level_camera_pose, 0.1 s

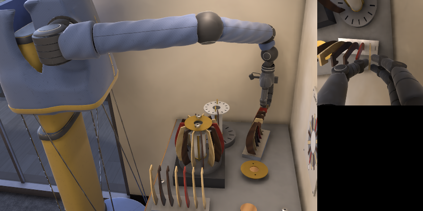R 448 868 1405, -3 100 -4, 45 5 89, 2, tips 0 -14 177, 15 10 178, -15 10 178. Base. Camera 1071, -5 51 86, 100 10 0
R612717601497600496545505589002t500500500i500500500m500500500 B500500500

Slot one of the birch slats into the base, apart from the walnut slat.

R612717601497600496545505589000t500530483i500478489m500477488
